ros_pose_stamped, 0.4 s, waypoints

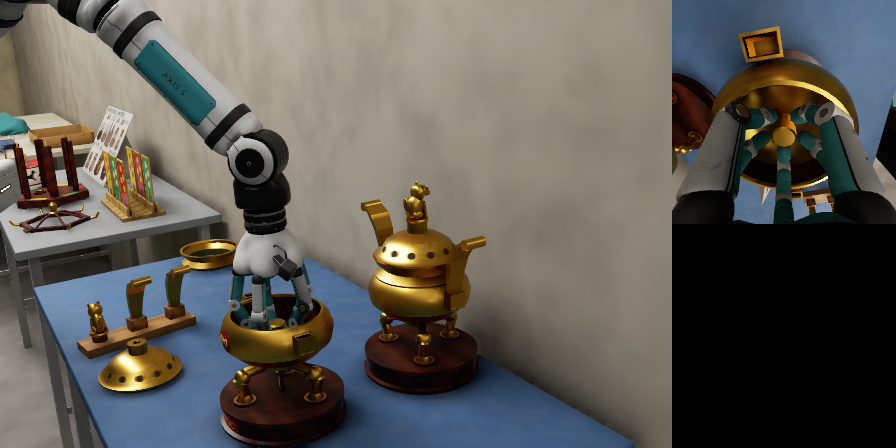R 634 -168 148, 2 0 -100, -78 62 -1, 37, tips 0 -27 146, 26 -8 147, 15 22 146, -16 21 146, -25 -8 146. Base. Camera 674 -1169 587, 5 96 -28, 100 -7 -6
pose: {position: {x: 0.6336, y: -0.1685, z: 0.1475}, orientation: {x: -0.436, y: 0.900, z: -0.004, w: 0.008}}
gripper: {position: 0.0373}
thumb: {thumb_x: 0.0000, thumb_y: -0.0267, thumb_z: 0.1461}
index: {index_x: 0.0255, index_y: -0.0084, index_z: 0.1466}
middle: {middle_x: 0.0154, middle_y: 0.0216, middle_z: 0.1461}
ring: {ring_x: -0.0158, ring_y: 0.0214, ring_z: 0.1462}
little: {little_x: -0.0252, little_y: -0.0082, little_z: 0.1465}
base: {forward: 0.0000, left: 0.0000, turn_left: 0.000}

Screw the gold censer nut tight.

pose: {position: {x: 0.6337, y: -0.1684, z: 0.1474}, orientation: {x: -0.414, y: 0.910, z: -0.004, w: 0.007}}
gripper: {position: 0.0265}
thumb: {thumb_x: 0.0000, thumb_y: -0.0201, thumb_z: 0.1461}
index: {index_x: 0.0205, index_y: -0.0064, index_z: 0.1466}
middle: {middle_x: 0.0114, middle_y: 0.0155, middle_z: 0.1461}
ring: {ring_x: -0.0133, ring_y: 0.0189, ring_z: 0.1462}
little: {little_x: -0.0217, little_y: -0.0072, little_z: 0.1465}
base: {forward: -0.0001, left: -0.0001, turn_left: 0.000}
